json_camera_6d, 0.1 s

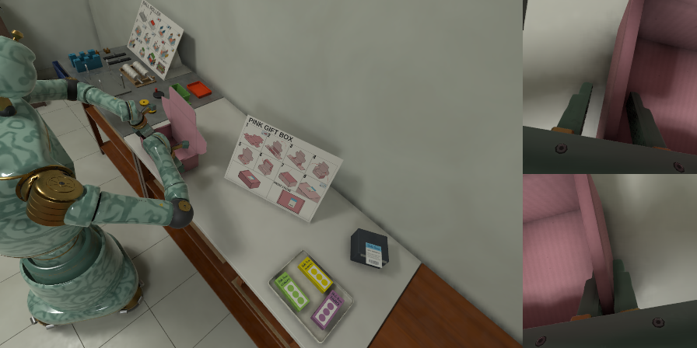R -346 -23 1187, 15 39 91, 65 65 -39, 9. L -488 -168 1272, 17 38 91, 64 65 -39, 40. Base. Camera 981, 17 -62 -76
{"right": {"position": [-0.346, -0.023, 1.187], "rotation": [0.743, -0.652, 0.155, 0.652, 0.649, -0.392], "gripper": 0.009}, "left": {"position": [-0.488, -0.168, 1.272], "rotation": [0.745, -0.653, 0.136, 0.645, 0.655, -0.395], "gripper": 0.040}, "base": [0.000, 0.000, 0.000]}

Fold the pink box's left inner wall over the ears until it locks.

{"right": {"position": [-0.346, -0.022, 1.187], "rotation": [0.742, -0.653, 0.153, 0.652, 0.649, -0.393], "gripper": 0.000}, "left": {"position": [-0.487, -0.169, 1.271], "rotation": [0.745, -0.654, 0.132, 0.645, 0.655, -0.393], "gripper": 0.040}, "base": [0.000, 0.000, 0.000]}
